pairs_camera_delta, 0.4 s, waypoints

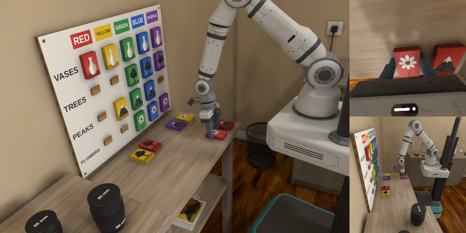R 175 69 1227, 24 89 39, 50 -45 74, 56. Camera 1436, -9 -88 -47

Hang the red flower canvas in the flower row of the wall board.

position x=-5 y=-25 z=-14 rotation rx=+3.2 ry=-3.3 rz=+5.4 grip=-1
